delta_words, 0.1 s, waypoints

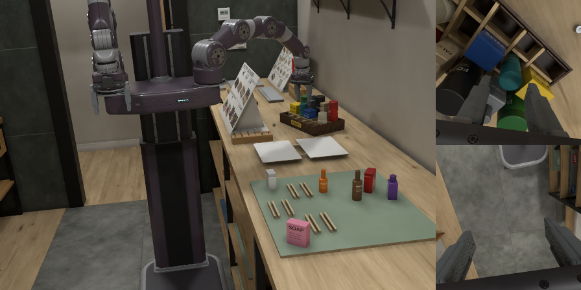R -374 389 1483, 0 100 0, 99 0 13, 94. L 371 570 2152, 7 99 10, -83 0 56, 47. Base. Camera 705, -2 34 94, 100 7 0

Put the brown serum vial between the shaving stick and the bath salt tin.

R near 1 tipaway 0 L right 9 up 21 near 39 cw 1 B501500500
